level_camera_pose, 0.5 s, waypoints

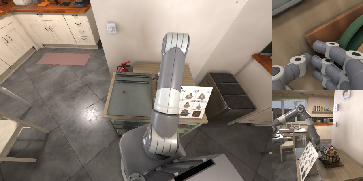R 261 867 646, 14 97 21, 53 -26 81, 0, tips 0 -22 177, 30 0 175, 0 -4 175, -30 0 175. Base. Camera 907, 0 81 58, 100 0 0
R565717411514597521553474581000t500500500i500500500m500500500r500500500 B500500500

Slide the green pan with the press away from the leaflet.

R568716417513597520553476582005t500506498i500506502m500517503r500507502
